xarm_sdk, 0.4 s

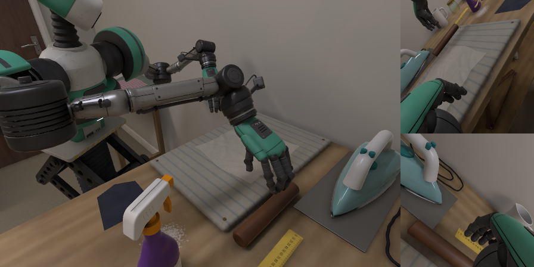R 652 -89 115, 0 0 -100, 93 -37 0, 63, tips 15 8 125, 21 87 126, 4 86 125, -12 87 122, -27 89 109. L 375 293 87, 0 1 -100, -57 82 1, 96, tips 15 12 123, 21 -106 124, 4 -106 125, -13 -107 122, -28 -104 102. Base. Camera 686 -498 467, -35 78 -52, 92 39 -5
right.set_servo_cartesian([652.5, -88.6, 115.1, -179.8, 0.0, 68.3])
right.set_gripper_position(561)
right.move_thumb(15.2, 7.9, 124.8)
right.move_index(21.0, 86.6, 125.7)
right.move_middle(4.1, 86.0, 125.4)
right.move_ring(-12.4, 86.9, 121.7)
right.move_little(-27.2, 89.3, 109.2)
left.set_servo_cartesian([374.5, 292.7, 87.5, 179.6, 0.3, -145.1])
left.set_gripper_position(850)
left.move_thumb(15.0, 12.0, 123.1)
left.move_index(21.1, -105.7, 124.2)
left.move_middle(4.0, -106.2, 125.3)
left.move_ring(-12.6, -106.9, 121.5)
left.move_little(-28.1, -104.4, 102.2)
base.move(0.0, 0.0, 0.0)

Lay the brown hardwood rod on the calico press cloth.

right.set_servo_cartesian([684.2, -110.4, 92.3, -180.2, -0.1, 65.1])
right.set_gripper_position(564)
right.move_thumb(15.4, 7.6, 124.8)
right.move_index(21.0, 86.5, 125.2)
right.move_middle(4.0, 86.2, 125.3)
right.move_ring(-12.5, 87.3, 121.7)
left.set_servo_cartesian([374.4, 292.8, 87.4, 179.6, 0.3, -145.1])
